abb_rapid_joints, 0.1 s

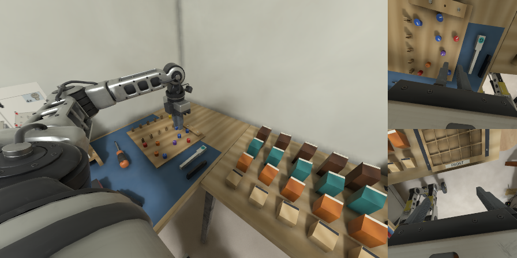R joints 34 100 -12 119 -71 105 -153, 294 -407 248, 0 0 -100, 0 -100 0, 110. L joints 70 74 -63 102 -93 99 19, 407 396 137, -1 0 -100, -12 -99 0, 20. Torso joints 392. Base. Head 40 37. Camera 106 56 459, 61 51 -60, 64 -77 0
T_ROB_R: MoveAbsJ [33.7,100.3,-12.1,118.7,-71.4,104.7,-152.9], vmax, fine, tool0;
T_ROB_R: g_MoveTo 110.0;
T_ROB_L: MoveAbsJ [70.4,74.4,-62.9,102.1,-93.2,99.3,19.4], vmax, fine, tool0;
T_ROB_L: g_MoveTo 20.3;
Set_torso [391.8];
Set_base [0.0,0.0,0.0];
Set_head [40.0,37.2];

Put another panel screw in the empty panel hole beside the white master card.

T_ROB_R: MoveAbsJ [33.8,100.4,-12.2,118.7,-71.3,104.7,-153.0], vmax, fine, tool0;
T_ROB_L: MoveAbsJ [73.5,65.0,-63.0,83.1,-98.4,101.1,8.8], vmax, fine, tool0;
Set_base [-0.1,0.0,0.0];
